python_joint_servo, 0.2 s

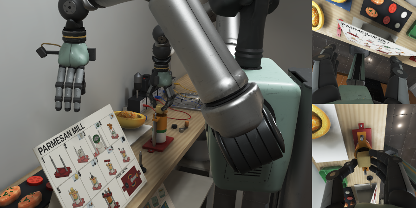R joints 11 128 -44 102 -55 31 -70, 281 -662 176, -3 1 -100, -95 30 3, 29, tips 0 -24 144, 23 20 146, 0 22 146, -23 20 146. L joints 149 -5 -123 85 -56 62 -89, 482 -63 376, 0 0 -100, 0 -100 0, 126, tips 0 76 145, 23 -74 147, 0 -74 147, -23 -74 147. Torso joints 753. Base. Camera 213 964 697, 5 -95 -30, -100 -7 5
right.servo_j([0.197, 2.236, -0.768, 1.778, -0.964, 0.548, -1.222])
right.gripper.move(0.029)
right.move_thumb(0.000, -0.024, 0.144)
right.move_index(0.023, 0.020, 0.146)
right.move_middle(0.000, 0.022, 0.146)
right.move_ring(-0.023, 0.020, 0.146)
left.servo_j([2.599, -0.090, -2.149, 1.477, -0.972, 1.080, -1.545])
left.gripper.move(0.126)
left.move_thumb(0.000, 0.076, 0.145)
left.move_index(0.023, -0.074, 0.147)
left.move_middle(0.000, -0.074, 0.147)
left.move_ring(-0.023, -0.074, 0.147)
torso.move(0.753)
base.move(0.000, 0.000, 0.000)

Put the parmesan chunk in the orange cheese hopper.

right.servo_j([0.186, 2.223, -0.768, 1.767, -0.963, 0.551, -1.227])
right.gripper.move(0.014)
right.move_thumb(0.000, -0.021, 0.143)
right.move_index(0.023, 0.019, 0.146)
right.move_middle(0.000, 0.019, 0.146)
left.servo_j([2.599, -0.093, -2.150, 1.473, -0.972, 1.082, -1.545])
